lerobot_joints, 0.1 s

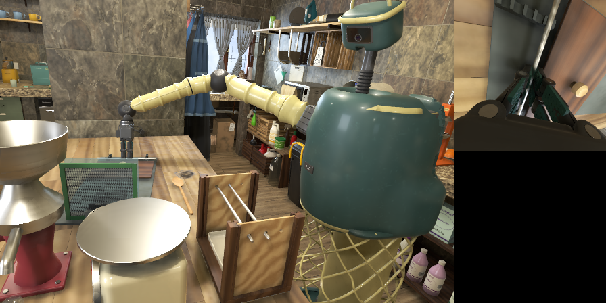R joints 113 47 40 65 -43 -67 3, 880 -515 35, 2 28 -96, 6 96 28, 7. Torso joints 651. Base. Camera 744 831 557, -25 -91 -34, -97 24 8
{"j1.pos": 112.9, "j2.pos": 47.5, "j3.pos": 40.0, "j4.pos": 65.4, "j5.pos": -43.4, "j6.pos": -66.8, "j7.pos": 2.7, "grip.pos": 6, "t1.pos": 650.9, "forward.pos": 0.0, "left.pos": 0.0, "turn_left.pos": 0.0}

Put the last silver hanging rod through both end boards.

{"j1.pos": 113.7, "j2.pos": 47.5, "j3.pos": 39.8, "j4.pos": 65.6, "j5.pos": -43.3, "j6.pos": -67.3, "j7.pos": 2.9, "grip.pos": 0, "t1.pos": 651.2, "forward.pos": 0.0, "left.pos": 0.0, "turn_left.pos": 0.0}
